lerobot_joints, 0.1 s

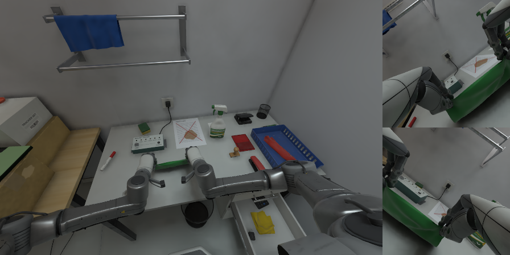R joints 34 40 -81 108 -28 -71 99, 581 -95 824, 45 3 -89, 89 7 45, 0, tips 17 39 135, 27 53 136, 7 56 137, -11 52 131. L joints 34 41 -81 108 -28 -68 99, 583 97 823, 45 -5 -89, -89 9 -45, 0, tips 17 -40 135, 26 -54 136, 6 -54 136, -11 -52 132. Torso joints 772. Base. Head -11 43. Camera 136 -16 1476, 72 -15 -68, -20 -98 0
{"right_j1.pos": 34.3, "right_j2.pos": 40.1, "right_j3.pos": -81.3, "right_j4.pos": 108.3, "right_j5.pos": -27.7, "right_j6.pos": -70.6, "right_j7.pos": 98.6, "right_grip.pos": 0, "right_thumb_x.pos": 16.6, "right_thumb_y.pos": 39.5, "right_thumb_z.pos": 134.9, "right_index_x.pos": 27.3, "right_index_y.pos": 53.4, "right_index_z.pos": 135.5, "right_middle_x.pos": 7.3, "right_middle_y.pos": 55.9, "right_middle_z.pos": 136.9, "right_ring_x.pos": -11.1, "right_ring_y.pos": 51.7, "right_ring_z.pos": 130.9, "left_j1.pos": 34.0, "left_j2.pos": 40.8, "left_j3.pos": -81.0, "left_j4.pos": 108.0, "left_j5.pos": -27.9, "left_j6.pos": -68.4, "left_j7.pos": 98.6, "left_grip.pos": 0, "left_thumb_x.pos": 16.7, "left_thumb_y.pos": -40.1, "left_thumb_z.pos": 135.0, "left_index_x.pos": 25.5, "left_index_y.pos": -53.5, "left_index_z.pos": 135.5, "left_middle_x.pos": 5.8, "left_middle_y.pos": -54.3, "left_middle_z.pos": 136.0, "left_ring_x.pos": -11.1, "left_ring_y.pos": -51.8, "left_ring_z.pos": 131.7, "t1.pos": 772.0, "forward.pos": 0.0, "left.pos": 0.0, "turn_left.pos": 0.0, "pan.pos": -11.5, "tilt.pos": 42.9}

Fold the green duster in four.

{"right_j1.pos": 32.2, "right_j2.pos": 39.9, "right_j3.pos": -82.3, "right_j4.pos": 108.6, "right_j5.pos": -31.1, "right_j6.pos": -71.2, "right_j7.pos": 99.9, "right_grip.pos": 0, "right_thumb_x.pos": 20.5, "right_thumb_y.pos": 71.7, "right_thumb_z.pos": 120.7, "right_index_x.pos": 19.9, "right_index_y.pos": 35.7, "right_index_z.pos": 127.3, "right_middle_x.pos": 5.6, "right_middle_y.pos": 43.1, "right_middle_z.pos": 130.1, "right_ring_x.pos": -11.1, "right_ring_y.pos": 51.5, "right_ring_z.pos": 130.9, "left_j1.pos": 32.0, "left_j2.pos": 40.8, "left_j3.pos": -81.9, "left_j4.pos": 108.4, "left_j5.pos": -31.4, "left_j6.pos": -69.3, "left_j7.pos": 99.7, "left_grip.pos": 0, "left_thumb_x.pos": 20.6, "left_thumb_y.pos": -72.5, "left_thumb_z.pos": 120.2, "left_index_x.pos": 19.8, "left_index_y.pos": -34.5, "left_index_z.pos": 126.5, "left_middle_x.pos": 5.5, "left_middle_y.pos": -43.1, "left_middle_z.pos": 130.1, "left_ring_x.pos": -11.1, "left_ring_y.pos": -51.8, "left_ring_z.pos": 131.7, "t1.pos": 771.3, "forward.pos": 0.0, "left.pos": 0.0, "turn_left.pos": 0.0, "pan.pos": -11.5, "tilt.pos": 42.9}
